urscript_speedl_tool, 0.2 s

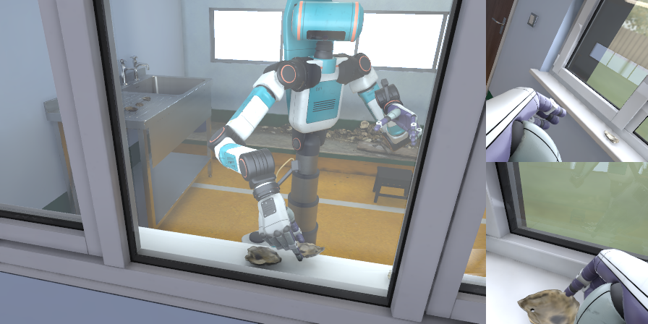R 136 523 687, 55 83 -9, -18 2 -98, 25, tips 15 14 122, 14 75 123, 7 31 72, -8 28 67, -17 30 58. L 480 375 1077, -60 40 -70, -76 1 65, 93, tips 15 10 122, 21 -103 119, 4 -105 123, -13 -106 119, -28 -101 98. Camera 1503, 0 41 91, 100 -1 0

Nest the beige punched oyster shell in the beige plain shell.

speedl(in_tool([-0.140, 0.022, -0.133, -0.23, 0.20, 0.35]), a=5) # right
rq_move(227) # right
set_thumb([0.000, 0.000, 0.000]) # right
set_index([0.000, 0.000, 0.000]) # right
set_middle([0.000, 0.000, 0.000]) # right
set_ring([0.000, 0.000, 0.000]) # right
set_little([0.000, 0.000, 0.000]) # right
speedl(in_tool([0.000, 0.000, 0.000, 0.00, 0.00, 0.00]), a=5) # left
rq_move(0) # left
set_thumb([0.000, 0.000, 0.000]) # left
set_index([0.000, 0.000, 0.000]) # left
set_middle([0.000, 0.000, 0.000]) # left
set_ring([0.000, 0.000, 0.000]) # left
set_little([0.000, 0.000, 0.000]) # left
